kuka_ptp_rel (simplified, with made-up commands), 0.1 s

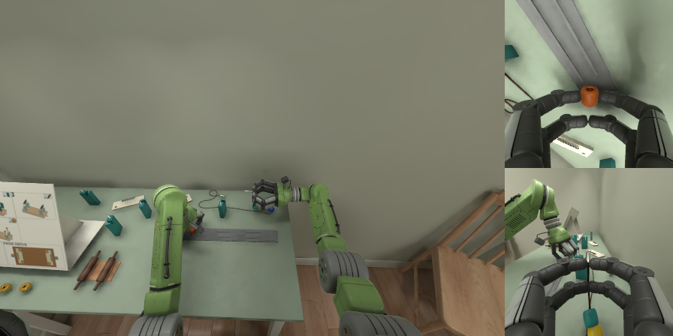R joints 4 27 23 37 127 -116 35, 609 19 102, -1 100 -3, 100 1 0, 1, tips 19 -9 131, 18 8 131, -18 6 131, -18 -6 131. L joints 7 -15 53 83 49 -135 11, 513 257 10, 26 6 -96, -83 53 -19, 17, tips 18 17 130, 18 -16 129, -18 -9 126, -18 7 126. Torso joints 630. Base. Camera 118 3 665, 76 2 -65, 3 -100 0

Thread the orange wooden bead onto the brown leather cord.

R: GRIP(0.0)
L: GRIP(2.9)
L: SET_thumb({thumb_x 0.0, thumb_y 1.1, thumb_z 1.2})
L: SET_index({index_x 0.0, index_y -2.4, index_z 1.3})
L: SET_middle({middle_x 0.0, middle_y -1.9, middle_z 1.6})
L: SET_ring({ring_x 0.0, ring_y 1.9, ring_z 1.0})
